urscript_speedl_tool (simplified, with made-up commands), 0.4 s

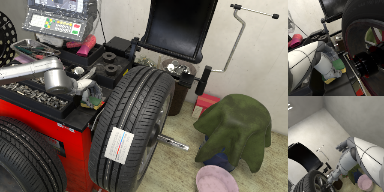R 248 535 73, -23 2 97, 93 -30 23, 104, tips 9 -10 133, 25 112 135, 7 113 135, -11 113 131. L -135 709 742, 34 94 4, -37 17 -91, 39, tips 13 -20 134, 25 -75 135, 6 -75 136, -11 -71 132. Camera 1428, 8 66 75, 99 -12 0

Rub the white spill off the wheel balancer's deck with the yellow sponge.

right: speedl(in_tool([0.000, 0.000, 0.000, 0.00, 0.00, 0.00]), a=5)
right: rq_move(0)
right: set_thumb([0.000, 0.000, 0.000])
right: set_index([0.000, 0.000, 0.000])
right: set_middle([0.000, 0.000, 0.000])
right: set_ring([0.000, 0.000, 0.000])
left: speedl(in_tool([0.013, 0.127, -0.054, 0.17, -0.13, -0.60]), a=5)
left: rq_move(195)
left: set_thumb([0.000, 0.000, 0.000])
left: set_index([0.000, 0.000, 0.000])
left: set_middle([0.000, 0.000, 0.000])
left: set_ring([0.000, 0.000, 0.000])
